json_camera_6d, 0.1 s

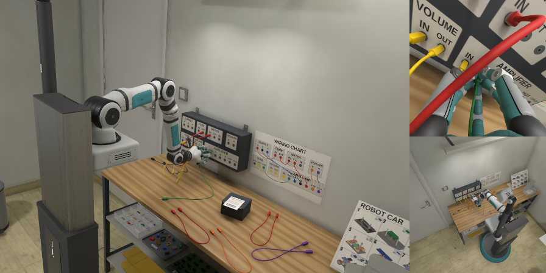R 11 107 1961, 68 -1 73, 60 58 -55, 16, tips 0 -15 147, 15 -5 147, 10 14 147, -9 13 147, -16 -5 147. Base. Camera 1688, 9 -94 -34
{"arm": {"position": [0.011, 0.107, 1.961], "rotation": [0.419, -0.814, -0.403, 0.600, 0.581, -0.551], "gripper": 0.016, "thumb": [0.000, -0.015, 0.147], "index": [0.015, -0.005, 0.147], "middle": [0.010, 0.014, 0.147], "ring": [-0.009, 0.013, 0.147], "little": [-0.016, -0.005, 0.147]}, "base": [0.000, 0.000, 0.000]}

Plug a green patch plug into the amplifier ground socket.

{"arm": {"position": [0.011, 0.106, 1.962], "rotation": [0.418, -0.814, -0.402, 0.600, 0.580, -0.551], "gripper": 0.000, "thumb": [0.000, -0.010, 0.147], "index": [0.010, -0.003, 0.147], "middle": [0.007, 0.009, 0.147], "ring": [-0.006, 0.008, 0.147], "little": [-0.011, -0.003, 0.147]}, "base": [0.000, 0.000, 0.000]}
